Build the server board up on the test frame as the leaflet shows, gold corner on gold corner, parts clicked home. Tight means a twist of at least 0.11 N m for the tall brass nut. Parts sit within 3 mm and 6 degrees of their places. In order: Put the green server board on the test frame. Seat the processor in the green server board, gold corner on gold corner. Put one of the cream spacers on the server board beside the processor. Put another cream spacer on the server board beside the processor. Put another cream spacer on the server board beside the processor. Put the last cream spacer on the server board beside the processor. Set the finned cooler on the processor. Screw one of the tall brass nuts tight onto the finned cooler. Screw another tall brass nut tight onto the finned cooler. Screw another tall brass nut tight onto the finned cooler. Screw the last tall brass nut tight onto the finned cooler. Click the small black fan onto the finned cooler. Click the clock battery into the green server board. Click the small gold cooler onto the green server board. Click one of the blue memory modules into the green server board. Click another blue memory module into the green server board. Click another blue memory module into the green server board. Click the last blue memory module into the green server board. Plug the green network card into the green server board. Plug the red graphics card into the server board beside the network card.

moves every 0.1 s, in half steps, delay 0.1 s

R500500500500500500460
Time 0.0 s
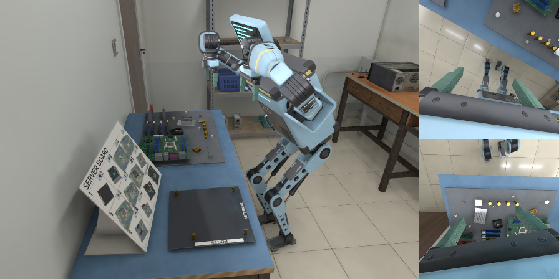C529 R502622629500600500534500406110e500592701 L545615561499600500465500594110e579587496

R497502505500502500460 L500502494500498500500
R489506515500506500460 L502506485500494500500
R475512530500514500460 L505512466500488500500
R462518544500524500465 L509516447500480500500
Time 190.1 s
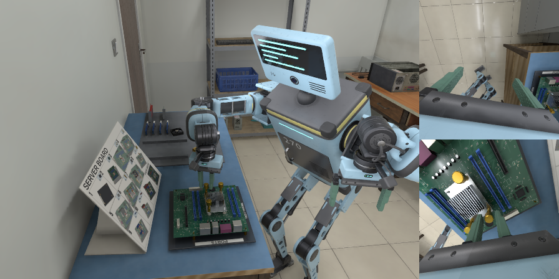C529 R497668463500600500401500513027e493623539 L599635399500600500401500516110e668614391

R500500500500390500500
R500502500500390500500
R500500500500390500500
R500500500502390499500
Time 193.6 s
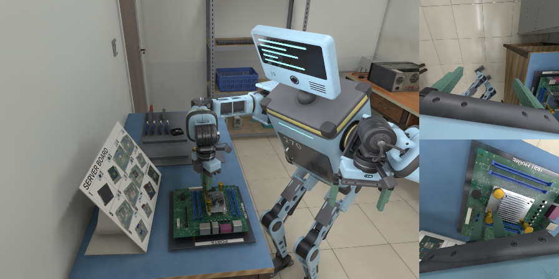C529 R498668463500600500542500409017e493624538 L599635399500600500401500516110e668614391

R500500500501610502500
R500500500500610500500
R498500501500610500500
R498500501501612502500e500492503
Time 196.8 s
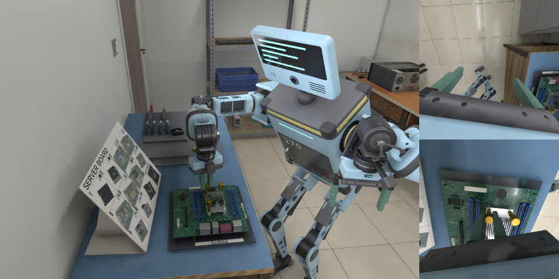C529 R497668463500600500591500542018e493622539 L599635399500600500401500516110e668614391

hold
hold
R498502501500476500500
R498502501500436500500
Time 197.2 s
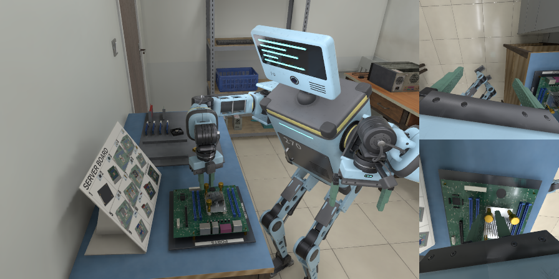C529 R497667463500600500587500549027e493622539 L599635399500600500401500516110e668614391

R500500500500408500500
R500500500500396500500
R500502500500392500500e500496503
R500502500500388500500
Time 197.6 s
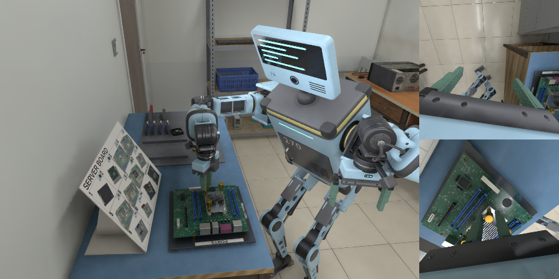C529 R497668463500600500531500595027e493622539 L599635399500600500401500516110e668614391

R500500500500390500500
R500500500500390500500
R500500500500390500500
R500500500500388500500
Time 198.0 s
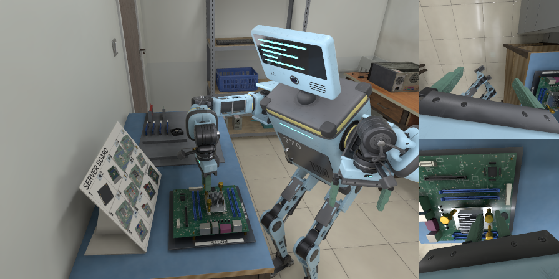C529 R497668463500600500450500587027e493622539 L599635399500600500401500516110e668614391

R500500500500388500500
R500500500500390500500
R500500500500390500500
R500500500500390500500
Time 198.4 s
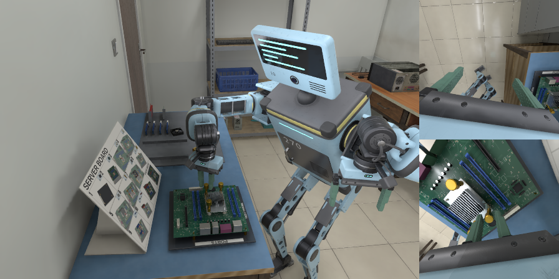C529 R497668463500600500402500521027e493623538 L599635399500600500401500516110e668614391

R500500500500390500500
R500500500500390500500
R500500500500390500500
R500500500500388500500
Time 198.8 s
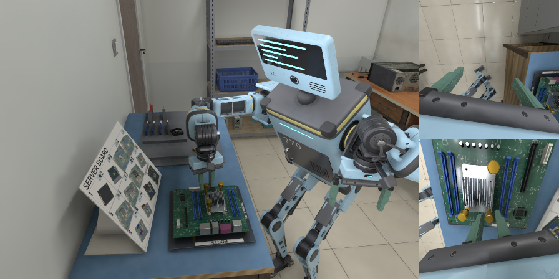C529 R497668463500600500419500442027e493624538 L599635399500600500401500516110e668614391

R500500500500390500500
R500500500500390500500
R500500500500390500500
R500500500502388499500e502494499
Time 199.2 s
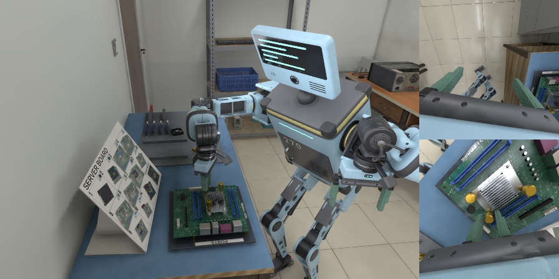C529 R497668463499600500488500401027e493624538 L599635399500600500401500516110e668614391

R500500500502392499500
R500500500500396500500
R500502500500422500500
R500500500500462500500
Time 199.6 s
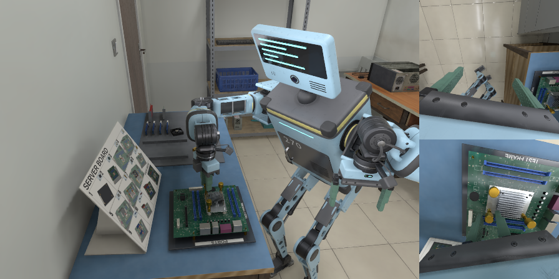C529 R497668463500600500558500418027e493624538 L599635399500600500401500516110e669614391

hold
hold
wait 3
R500502500
hold
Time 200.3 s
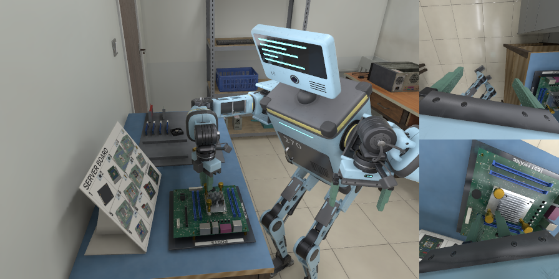C529 R498668463500600500561500421027e493624538 L599635399500600500401500516110e669614391

hold
hold
R500500500500500500473
hold
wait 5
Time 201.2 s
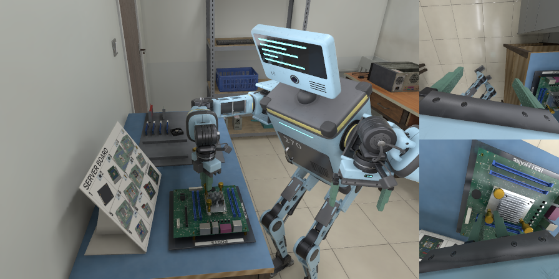C529 R498668463500600500561500421017e493624538 L599635399500600500401500516110e669614391

hold
R500500500500520500500
R500500500500554500500
R500500500500582500500
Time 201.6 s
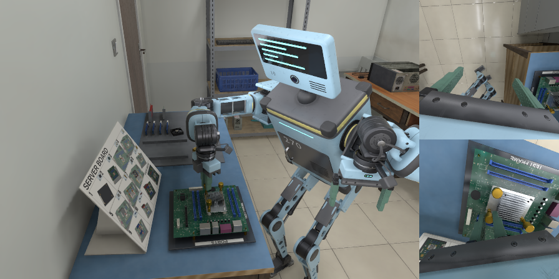C529 R498668463500600500545500411017e493624538 L599635399500600500401500516110e669614391

R500500500500600500500
R498500501500608500500
R498500501500612500500
R498500501501610502500
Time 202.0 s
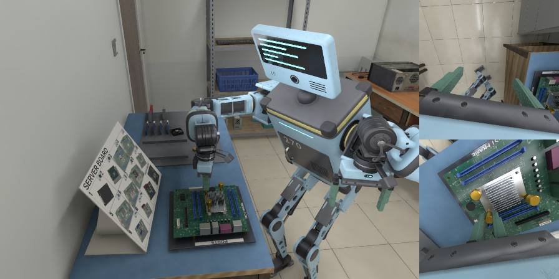C529 R498668463500600500478500402017e493624538 L599635399500600500401500516110e669614391

R498500501501610502500e500492503
R498498501501610502500
R498498501501612502500
R498498501501612502500
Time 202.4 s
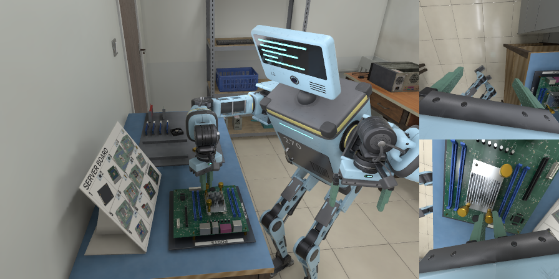C529 R498668463500600500413500450017e493623538 L599635399500600500401500516110e668614391

R500498503501610502500
R500498503501610502500
R501498502501610502500
R501498502501612502500
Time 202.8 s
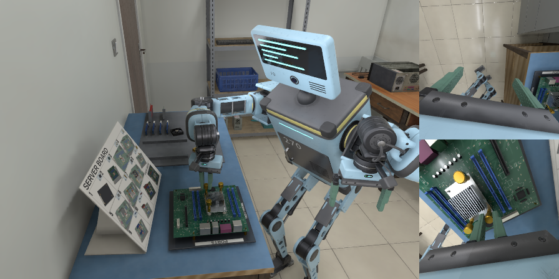C529 R497668463500600500408500540017e493623538 L599635399500600500401500516110e668614391

R501498502501612502500
R501498502501610502500
R501498502501610502500e502488499
R501498502500610500500
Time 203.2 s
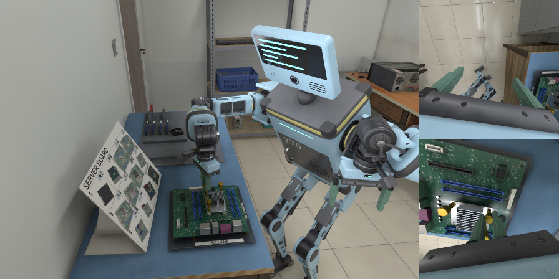C529 R497668463500600500469500595017e493622539 L599635399500600500401500516110e668614391

R501498502500610500500
R501498502501604502500
R501498502501596502500
R501498502500570500500
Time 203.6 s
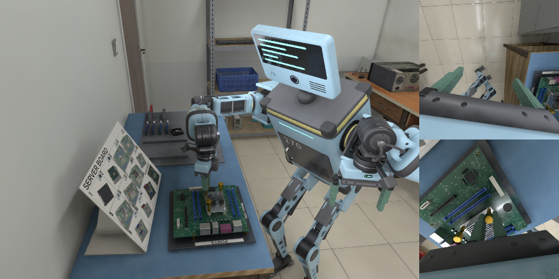C529 R497668463499600500544500590017e493622539 L599635399500600500401500516110e668614391

R500498500500534500500
R500498500500510500500
hold
hold
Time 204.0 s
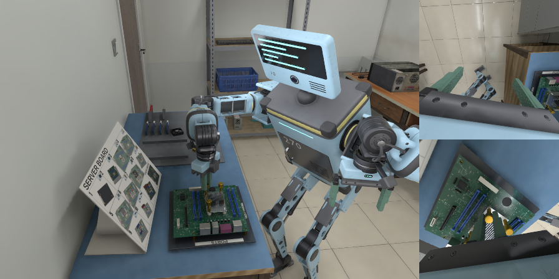C529 R497668463499600500557500582017e493622539 L599635399500600500401500516110e668614391

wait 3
R500496500
hold
hold
R500496500500528500500
R500496500500550500500
R500496500500538500500
R500498500500516500500
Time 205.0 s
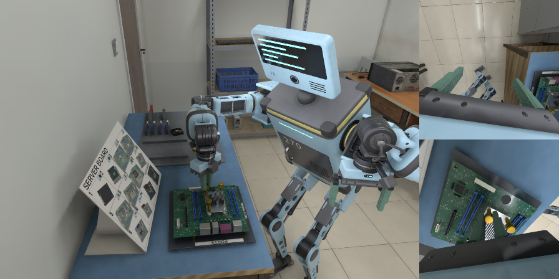C529 R497668463500600500573500569017e493622539 L599635399500600500401500516110e668614391

hold
hold
R500498500500500500528
hold
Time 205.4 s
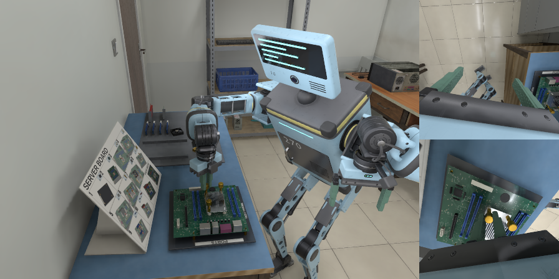C529 R497668463500600500575500566018e493622539 L599635399500600500401500516110e668614391

hold
hold
R501498502
R501488502
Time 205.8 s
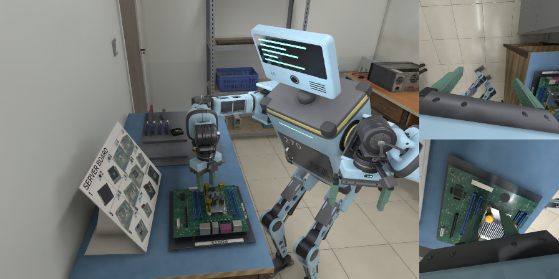C529 R497668463500600500575500566045e493622539 L599635399500600500401500516110e668614391

R498476501
R491468511500498500500
R478464527500496500500
R458470550500490500500
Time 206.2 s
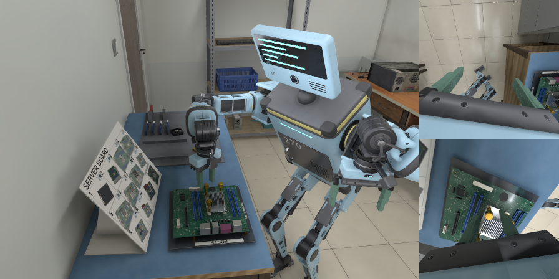C529 R496662465499600500574500567045e492618541 L599635399500600500401500516110e668614391

R444478570500484500500
R436484585500478500500
R439490591500476500500
R441494594500474500500
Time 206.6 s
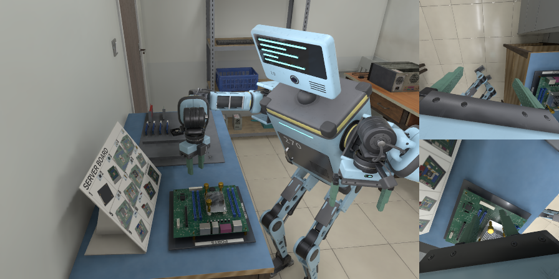C529 R484657481499600500565501576045e488618558 L599635399500600500401500516110e668614391

R444496597502470499500
R448498599502468499500e495500589
R452500600500468500500
R458498601500468500500
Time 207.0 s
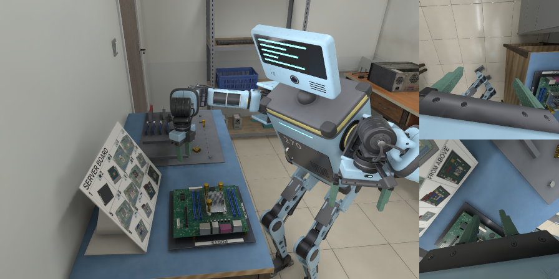C529 R473657502500600500546500589045e487619578 L599635399500600500401500516110e668614391

R463500604501466502500
R469502607501464502500
R473502609500462500500
R480502608502462499500
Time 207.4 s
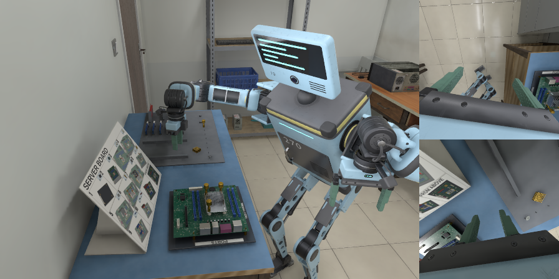C529 R466657522499600500524501597045e489621593 L599635399500600500401500516110e668614391

R486502608502462499500
R493502607500462500500
R500504606500462500500
R507504608500462500500
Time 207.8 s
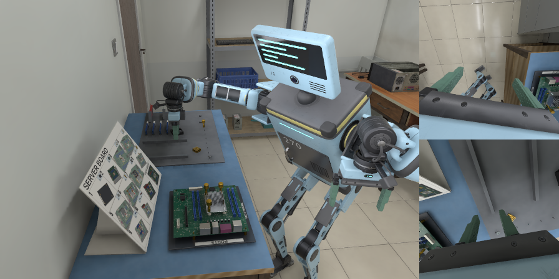C529 R463658549499600499492501600045e499624616 L599635399500600500401500516110e668614391

R513502609500464500500
R518504609502464499500
R524506606502464499500
R530506607500464500500
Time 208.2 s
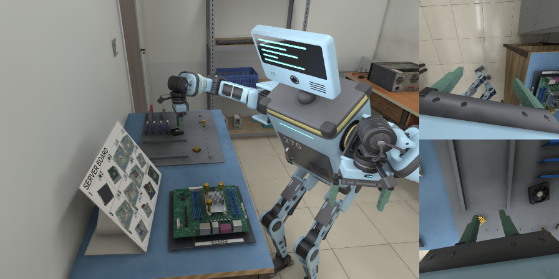C529 R466659573500600499465500594045e513626633 L599635399500600500401500516110e668614391

R535506607500466500500
R540508603502468499500e583516558 Le500498500
R544512602502470499500
R547516600500472500500
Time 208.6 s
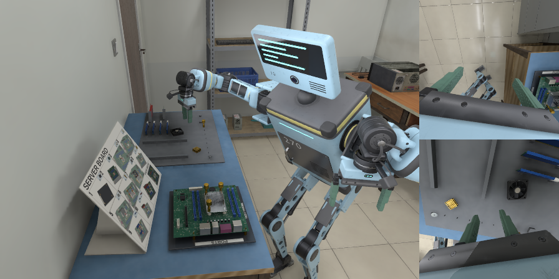C529 R475660595500600499443501582045e531629646 L599635399500600500401500516110e669614391

R552518598500472500500e603488542
R555522593500476500500e608468536
R555524584502480499500e602466525
R546528568502484499500
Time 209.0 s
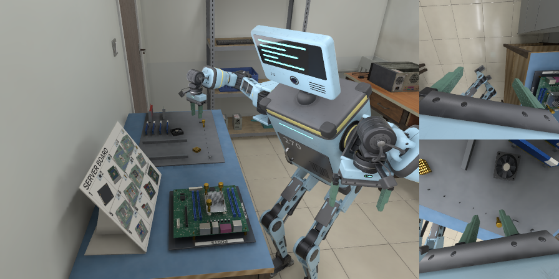C529 R486665616500600499428500570045e554624654 L599635399500600500401500516110e668614391

R533532550500490500500
R519530531500494500500
R510524515
R504514505
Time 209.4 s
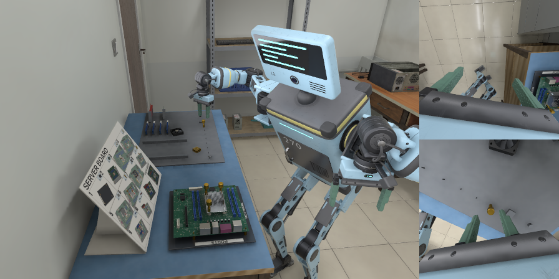C529 R493671626500600500423500564045e563624655 L599635399500600500401500516110e668614391

hold
hold
R496504498
R492512499
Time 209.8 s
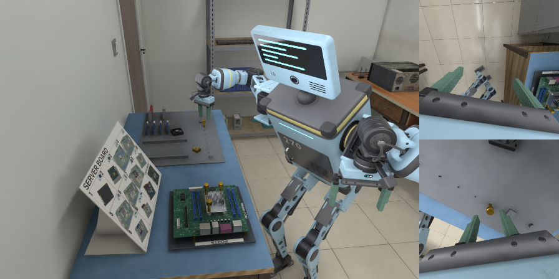C529 R493673626500600500423500564045e563624655 L599635399500600500401500516110e668614391

R493520501
R497524500e501508502
R499522498e501512502
R499518498e497506500
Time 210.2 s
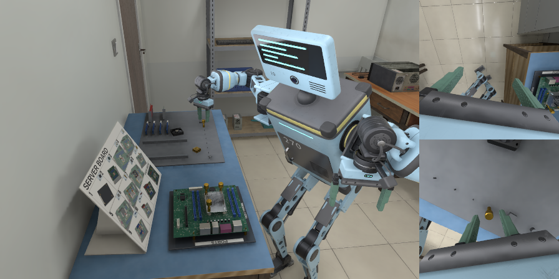C529 R492677626500600500423500564045e563625655 L599635399500600500401500516110e668614391

R500510500
hold
hold
hold
R500500500500500500460
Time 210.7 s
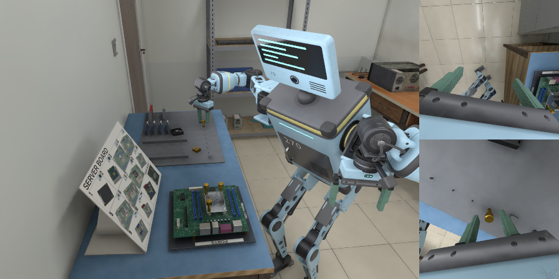C529 R492679626500600500423500564045e563625655 L599635399500600500401500516110e668614391

R500500500500500500460
R500500500500500500460
R500500500500500500471
hold
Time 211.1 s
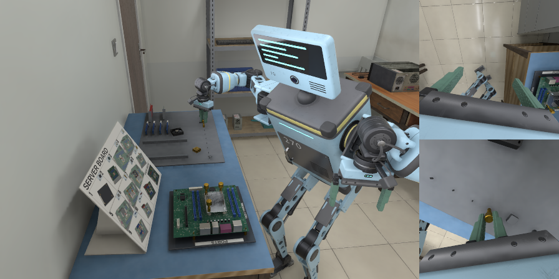C529 R492679626500600500423500564017e563625655 L599635399500600500401500516110e668614391

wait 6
R500502500
hold
hold
R500496500
R500492500
R500484500
R500478500
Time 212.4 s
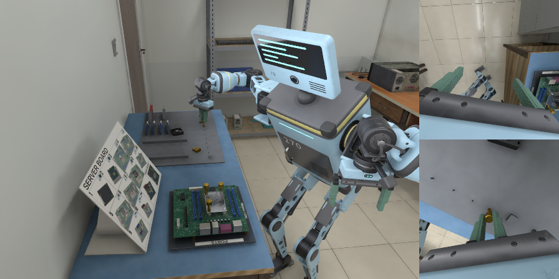C529 R492678626500600500423500564017e563625655 L599635399500600500401500516110e668614391

R499474498
R499470493500498500500
R501460470500494500500
R501452443500490500500e470498497
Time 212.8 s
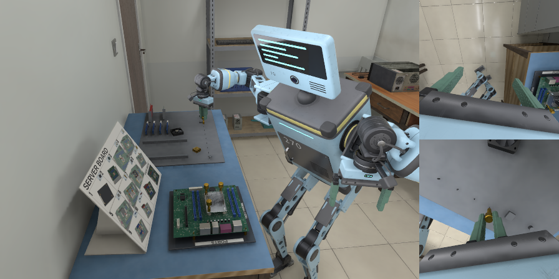C529 R492672625500600500423500564017e562624655 L599635399500600500401500516110e668614391

R503456418500484500500e455502494
R504464401500480500500e441484488
R504472393500476500500e433480484
R506480388499472498500e419496478
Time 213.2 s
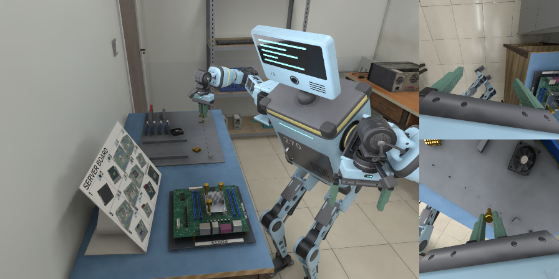C529 R492662606500600501415499553017e549621653 L599635399500600500401500516110e668614391

R506482391499468498500e410508470
R506484388499466498500e402512461
R506486391500466500500
R507488390500464500500
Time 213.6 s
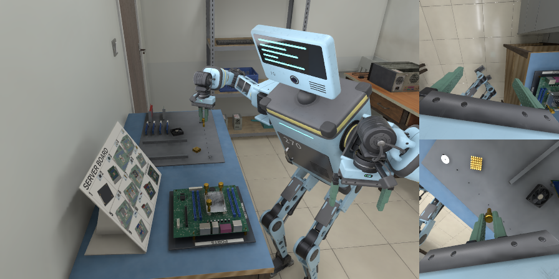C529 R493658582500600500405500531017e528624644 L599635399500600500401500516110e668614391

R509488391500462500500
R510492396499462498500
R511492397499462498500e415510415 Le500502500
R511492400500464500500
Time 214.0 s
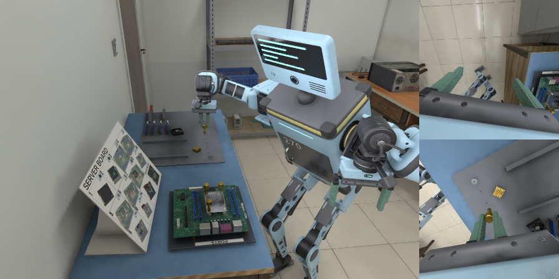C529 R495656559500600501400500502017e506627627 L599635399500600500401500516110e668614391

R511490400498462501500
R512494402498462501500
R512494402500462500500e451484405
R512494402500462500500e463462412
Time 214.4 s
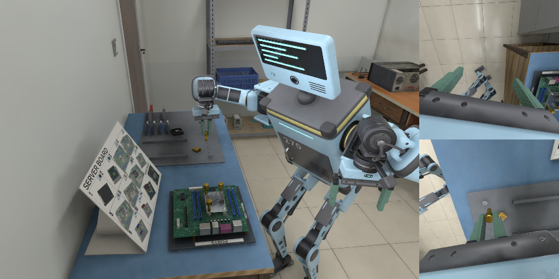C529 R497654539500600501403500477017e495628610 L599635399500600500401500516110e668614391

R512492402500462500500e470458412
R514494403499464498500e479462412 Le500502500
R514496403497462500500e485470410
R515494402498462501500e488482404
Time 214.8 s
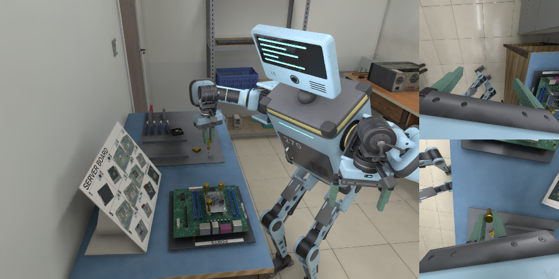C529 R500653515500600501415501448017e488618585 L599635399500600500401500516110e668614391

R517494398500462500500e497470399
R517496395500462500500e504470398
R518498394498464501500e510482399
R520500392497464500500
